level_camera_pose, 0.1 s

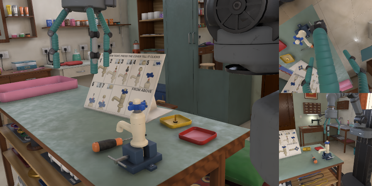R -133 81 601, -8 100 -1, -56 -6 -82, 128. Base. Camera 365, -1 24 97, 100 6 0
R467520400492600499444494418128 B500500500

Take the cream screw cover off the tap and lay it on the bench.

R470521402493600499443495418088
